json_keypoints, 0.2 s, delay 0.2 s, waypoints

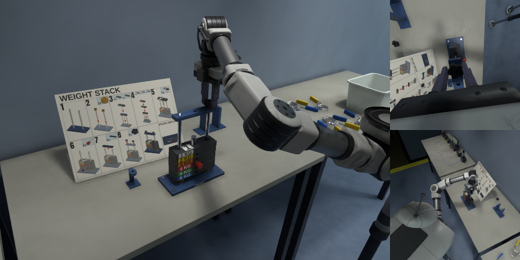R 727 -10 280, 0 -2 -100, -92 40 0, 33. Base. Camera 396 773 652, 38 -78 -49, -89 -45 4
{"arm": {"points": [727.5, -7.5, 400.1, 751.4, -20.2, 280.3, 703.0, 0.9, 280.0]}, "base": [0.0, 0.0, 0.000]}

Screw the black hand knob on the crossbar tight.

{"arm": {"points": [727.0, -5.5, 400.9, 730.6, -27.2, 280.9, 722.4, 15.5, 280.8]}, "base": [0.6, 0.4, 0.001]}
